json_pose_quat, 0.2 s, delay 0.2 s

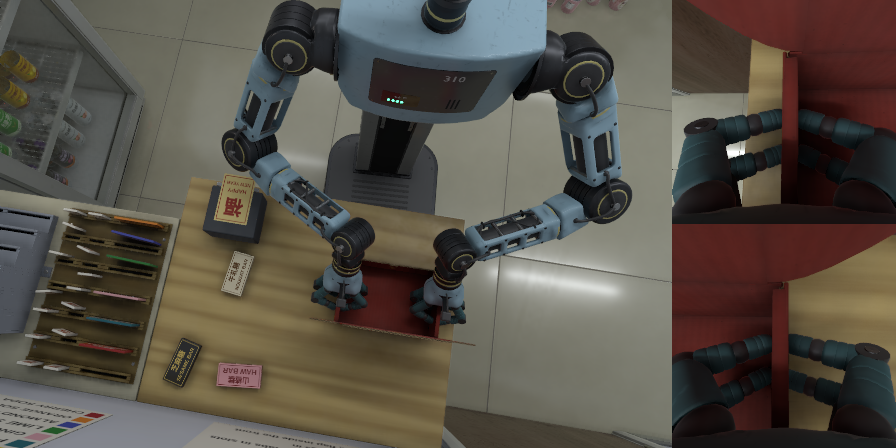R 493 -115 870, 57 -9 -81, -3 -100 9, 5, tips 19 -15 106, 19 7 107, -19 5 106, -19 -17 110. L 497 117 870, 59 5 -81, -3 -100 -9, 4, tips 19 15 108, 19 -5 108, -19 -3 107, -19 18 107. Base. Camera 531 -107 1919, -21 -3 -98, -12 99 0
{"right": {"position": [0.493, -0.115, 0.870], "rotation": [0.046, 0.952, -0.003, 0.301], "gripper": 0.005, "thumb": [0.019, -0.015, 0.106], "index": [0.019, 0.007, 0.107], "middle": [-0.019, 0.005, 0.106], "ring": [-0.019, -0.017, 0.110]}, "left": {"position": [0.497, 0.117, 0.870], "rotation": [0.037, -0.950, 0.028, -0.310], "gripper": 0.004, "thumb": [0.019, 0.015, 0.108], "index": [0.019, -0.005, 0.108], "middle": [-0.019, -0.003, 0.107], "ring": [-0.019, 0.018, 0.107]}, "base": [0.000, 0.000, 0.000]}

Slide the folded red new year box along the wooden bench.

{"right": {"position": [0.492, -0.112, 0.870], "rotation": [0.046, 0.951, -0.003, 0.306], "gripper": 0.016, "thumb": [0.019, -0.021, 0.107], "index": [0.019, 0.017, 0.107], "middle": [-0.019, 0.016, 0.106], "ring": [-0.019, -0.024, 0.109]}, "left": {"position": [0.497, 0.115, 0.870], "rotation": [0.036, -0.950, 0.026, -0.311], "gripper": 0.014, "thumb": [0.019, 0.022, 0.109], "index": [0.019, -0.016, 0.109], "middle": [-0.019, -0.014, 0.107], "ring": [-0.019, 0.024, 0.109]}}
